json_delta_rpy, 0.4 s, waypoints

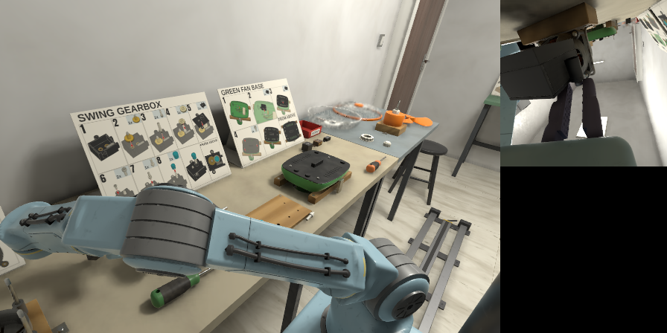R 499 232 87, -24 -93 -29, 96 -26 5, 14. Base. Camera 16 458 509, 57 -67 -47, -73 -68 7

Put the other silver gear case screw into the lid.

{"arm": {"position": {"x": 2.0, "y": 4.3, "z": 7.9}, "rotation": {"roll": 0.3, "pitch": 0.0, "yaw": 0.2}, "grip": 0.19}, "base": {"forward": 0.1, "left": 0.1, "turn_left": 0.0}}
